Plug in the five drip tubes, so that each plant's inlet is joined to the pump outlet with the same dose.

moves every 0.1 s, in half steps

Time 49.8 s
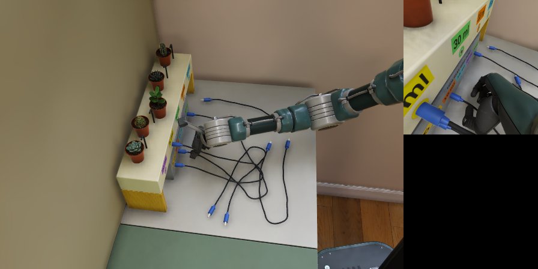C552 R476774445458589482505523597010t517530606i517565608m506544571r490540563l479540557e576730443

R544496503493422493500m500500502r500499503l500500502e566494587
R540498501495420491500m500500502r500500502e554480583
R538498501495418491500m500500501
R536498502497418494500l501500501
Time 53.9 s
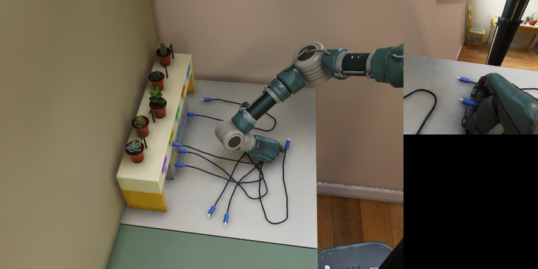C552 R539785453517587546593501463010t517529606i517565608m506544574r490540566l478539560e568705468

Ri501494500
R502502498i501494499
Rt500502500i501494499
Rt500503500i500495500
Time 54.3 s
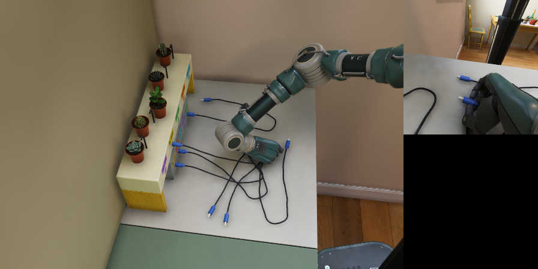C552 R539786453517587546593501463004t518531606i519558608m506544574r490540566l478539560e568706467

Rt500501500i500499500
Rt500504498i501496498r500500499l501500499
Rt500508497i501492496m500500497r500500497l501500497
Rt501510495i502490494
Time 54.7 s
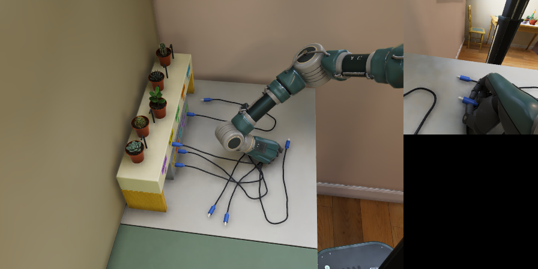C552 R539786453517587546593501463002t518533606i518557608m506544573r490540565l479539559e568706467

Ri502490495m500500497r500500497l501500497
Rm500500497r500500497l501501497
R502498498m500500497
R502490498t501509496m500500497r500500497l500500498
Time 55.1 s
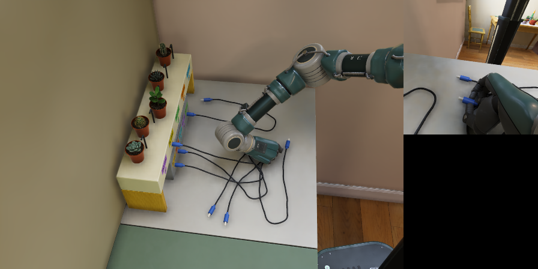C552 R539786453517587546593501463001t518534606i519556608m506544569r490540561l479540555e568706467

R502478500m500500497r500500497l500500498
R496462500500506502500
R490454499499518506500m500500497r500501498l500501498
R480462502500540514500
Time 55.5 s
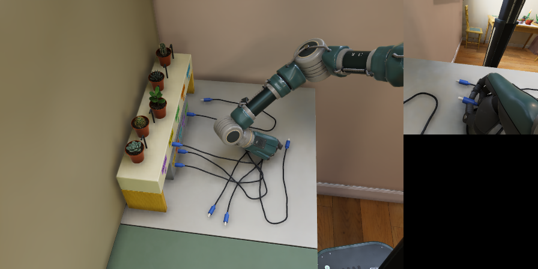C552 R537779453518588544590503457001t518534606i519556608m506544566r491540558l479540553e569702470

R471478503501560522500
R467490504503572525500m500501498r499501499l500501499
R465492504505578527500e523482529
R465494504509580525500e526480531
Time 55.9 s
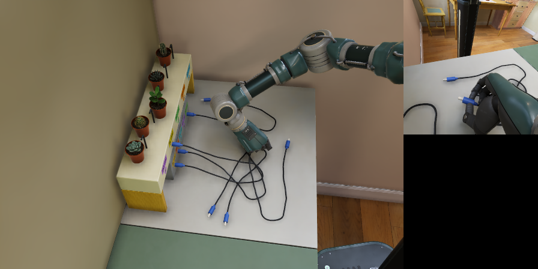C552 R531776454523590537563515424001t518534606i519556608m506545563r490541557l479541551e574699476

R468496502513580524500r500501499l500501500e529484530
R468498502516580520500e527486525
R467498504516582516500
R467498504517582512500
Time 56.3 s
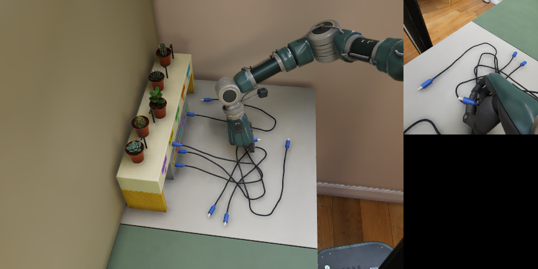C552 R523776455530591529498531405002t518534606i519556608m506545563r490542556l478542551e579696482

R469500504515582510500
R469498504513582506500
R469500504514584504500
R467500504510584501500
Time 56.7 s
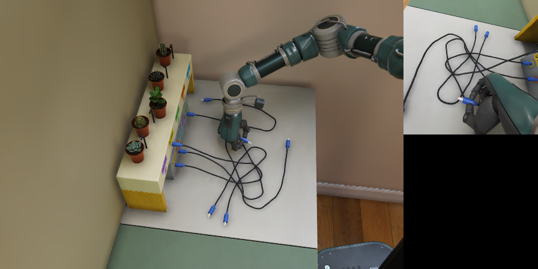C552 R517776455539590518449538423002t518534606i519556608m506545563r490542556l478542551e583694485

R469498504508584501500
R469498504504584500500
R471498503502584500500e503492504
R471500503500586502500e505492505
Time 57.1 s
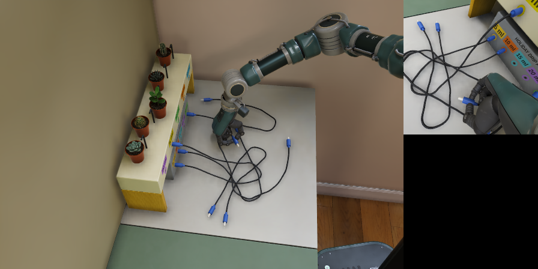C552 R510776456544590495414540469002t518534606i519556608m506545563r490542556l478542551e584693486

R469498502497586506500e507494505
R471500503497584510500
R471500503497584512500
R472500501496584516500
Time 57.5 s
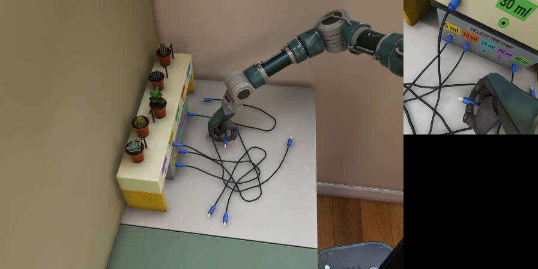C552 R501776456524591467412535532002t518534606i519556608m506545563r490542556l478542551e586692487

R472498501498584518500
R470498498502582520500
R470500498506582521500
R468500500509582521500
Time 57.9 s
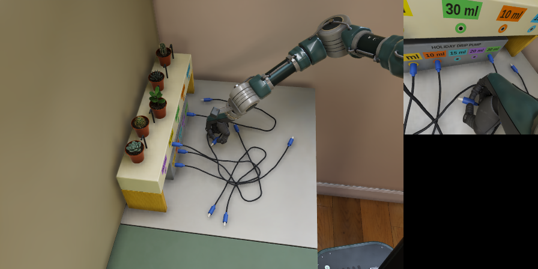C552 R493776456489592463441524577002t518534606i519556608m506545563r490542556l478542551e586697485

R468500500513582522500
R466500500518580520500e459558443
R466500500518578518500e446556429
R466500498518566514500e445548423
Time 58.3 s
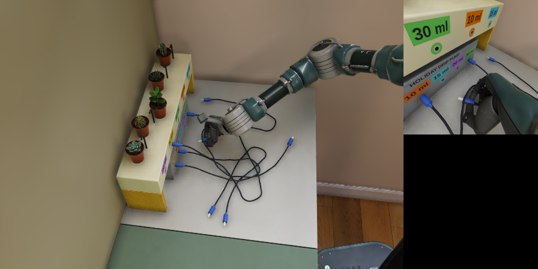C552 R485776457460591488492510599001t518534606i519556608m506545563r490542556l478542551e578709473

R470502498517552510500e449536425
R474504501511534505500e459520443
R480506502506516503500
R488502501502506500500
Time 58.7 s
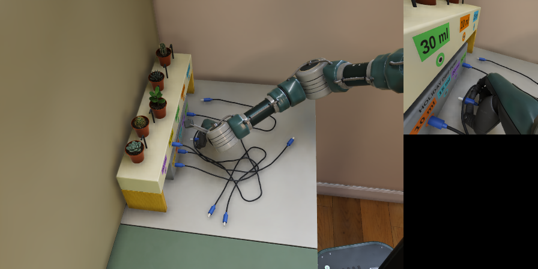C552 R479777458455589506518502598001t518534606i519556608m506545563r490542556l478542551e570714461

hold
R502498498
hold
hold
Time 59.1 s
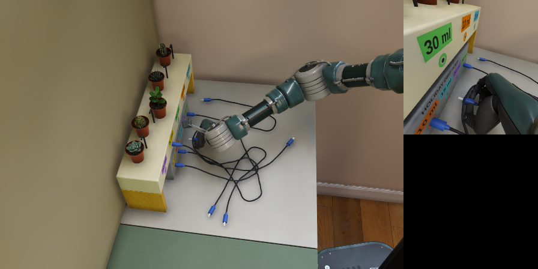C552 R478777459455589507520502598001t518534606i519556608m506545563r490542556l478542551e569714460

hold
R492498501
R482496502
R475494503
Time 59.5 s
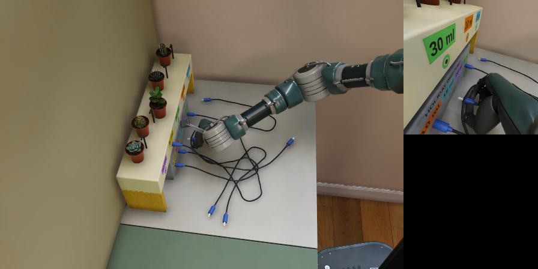C552 R477778459455589507520502598001t518534606i519556608m506545563r490542556l478542551e568714459

R475496503
R480498502
R486496500
R490496501
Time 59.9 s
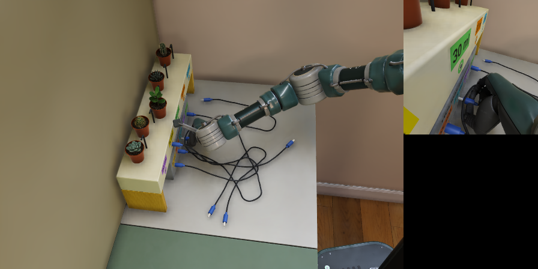C552 R471777460455589507520502598001t518534606i519556608m506545563r490542556l478542551e565713456

R494498499
R496498500
hold
hold
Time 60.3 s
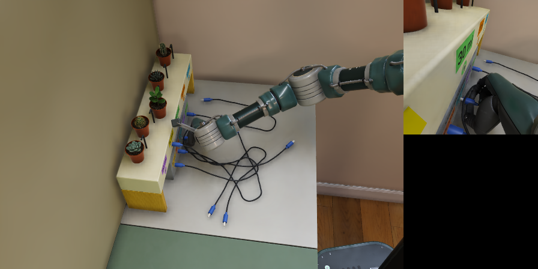C552 R470777460455589507520502598001t518534606i519556608m506545563r490542556l478542551e564713455

R500498498
hold
hold
hold
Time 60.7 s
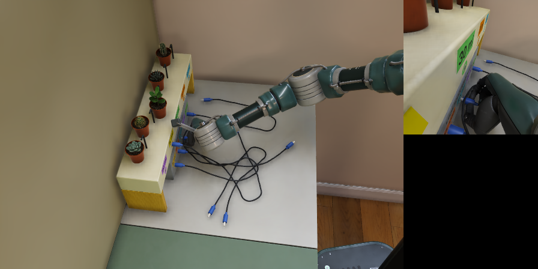C552 R470777460455589507520502598001t518534606i519556608m506545563r490542556l478542551e564713455

hold
hold
R494496497500502500500
R490496497500504500500t502514492i503485491r500501500
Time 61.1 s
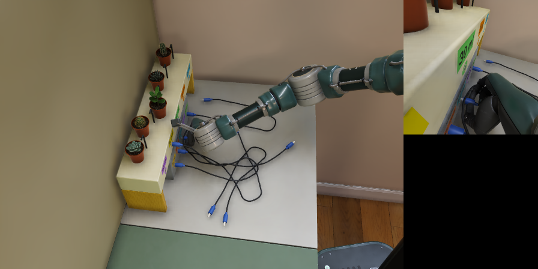C552 R470777460455589507520502598001t517534606i519556608m506545563r490542556l478542551e563713454

R486496496500506500500t502517490i503483488
R482496498t503518490i504482488
R480496498500504502500
R482494496500504502500
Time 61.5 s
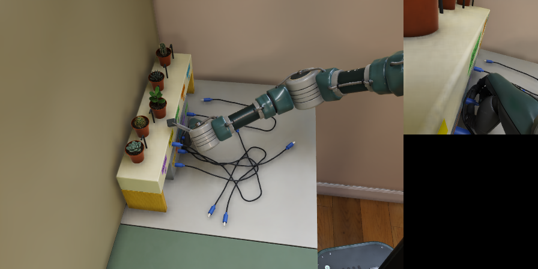C552 R468777460456589509524502597001t515535606i518557608m506545563r490543556l478542551e561713451

R478492495500504504500
R476492495500504504500
R478492495
R485492494
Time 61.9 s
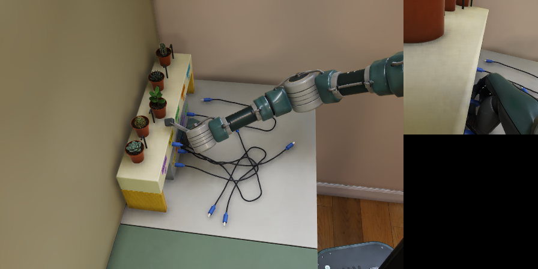C552 R466777460455589510527502596001t513535605i518557609m506545563r490543556l478542551e559712448

hold
hold
hold
R491494495t506516491i504482488
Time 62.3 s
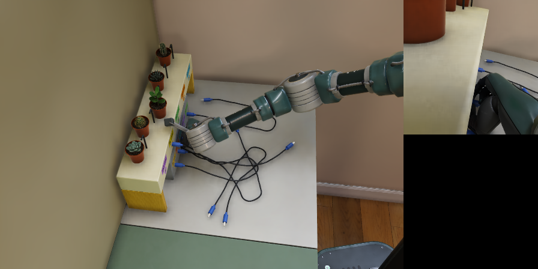C552 R466777460455589510527502596001t513535605i518557609m506545563r490543556l478542551e559712448

R495494495t505509496i502490493m500499504r500499502l500499501
R497496496500500500500t504500500i500501497m500500507r500499504l501498505
R499496496t504494503i499507499m500499510r500498505
R500496496t504493503i499507499r500499504
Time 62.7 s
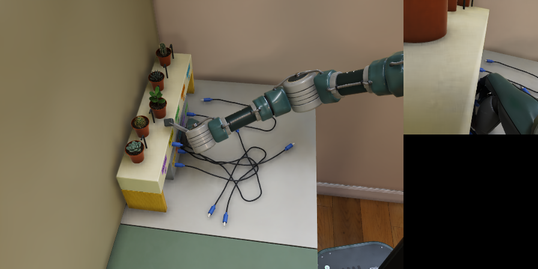C552 R466777460455589510527502596001t515536605i518560607m506544569r490541560l479540555e559712448

R504496499t504492503i499506500m500499504l500500502
R506488497t504492501m500500502r500500502l500500502
R509476495t504492501i499504501r500500502
R515460496t504493501r500500502l500500502
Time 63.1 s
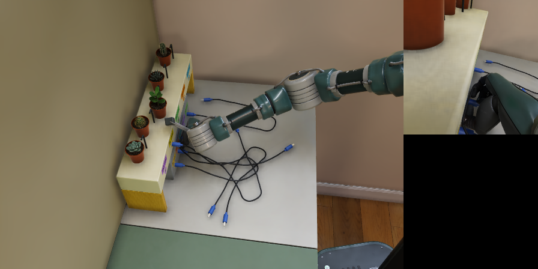C552 R467775460455589510526502596008t517530606i518564607m506543574r490541563l478540558e560712451

R525444497r500500502e513484540
R539430497500496500500t499499500i500499500r500499502l500499501e525478557
R551422498500492500500t498505498i501496499m500500498r500499500l501499499e534476567
R552432500500490500500t498509497i501492497m500500497r500500497l501500497
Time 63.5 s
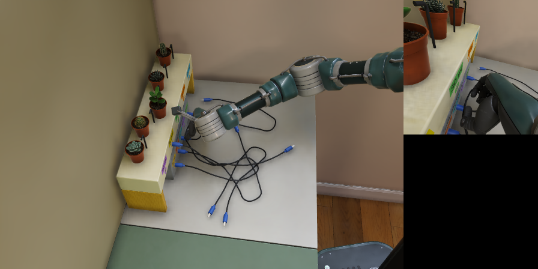C552 R474761459454588509524502597010t519528606i518563607m506544574r490540565l478539559e566708462

R546450502500488498500t499509497i501492497m500500497
R534466500500490498500t499498501i499503501m500500502r500500502l500500502
R522476499500492500500i499506503m500500502r500500502l500499502
R512488497m500500502r500500502l500500502
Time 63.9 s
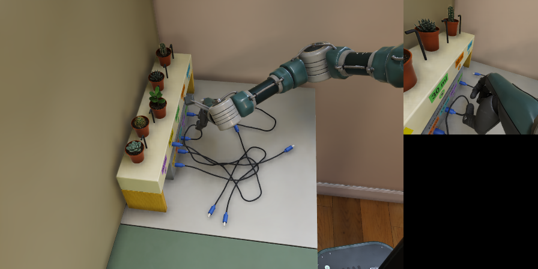C552 R481753460454589506516502599006t517532605i518562607m507543573r490540565l479539558e572705471

Rt500498501m500500501r500500501l500500501
hold
R502498498
Rt500497500i499503500
R505494491500496500500
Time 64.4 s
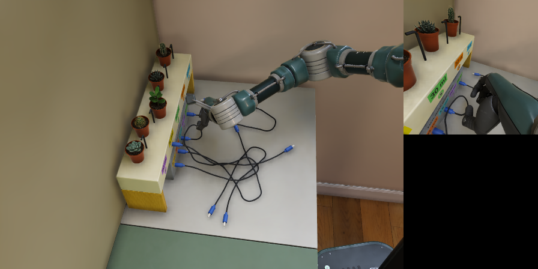C552 R481753460454589506516502599009t517529606i518564608m507543574r490540566l479539559e572705471

R508490481500490500500
R514492465500480500500
R518498452500470500500
R524504436502458502500
